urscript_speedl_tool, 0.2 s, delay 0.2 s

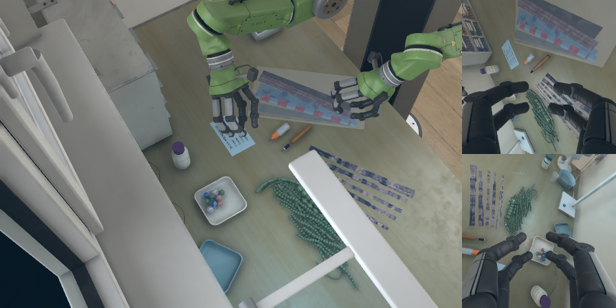R -21 1030 630, 25 73 -64, -57 -42 -70, 30, tips 18 -27 147, 18 19 147, -18 19 147, -18 -19 147. L 235 1103 722, -57 82 -3, 82 57 0, 34, tips 18 28 131, 18 -23 131, -18 -23 131, -18 23 131. Camera 1259, -4 88 48, 100 4 0

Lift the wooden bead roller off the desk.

speedl(in_tool([0.049, 0.032, 0.078, 0.17, -0.07, -0.36]), a=5) # right
rq_move(220) # right
set_thumb([0.000, 0.036, 0.000]) # right
set_index([0.000, 0.020, 0.004]) # right
set_middle([0.000, 0.020, 0.004]) # right
set_ring([0.000, -0.020, 0.004]) # right
speedl(in_tool([0.047, -0.024, 0.091, -0.23, -0.31, 0.88]), a=5) # left
rq_move(199) # left
set_thumb([0.000, 0.000, 0.000]) # left
set_index([0.000, 0.000, 0.000]) # left
set_middle([0.000, 0.000, 0.000]) # left
set_ring([0.000, 0.000, 0.000]) # left
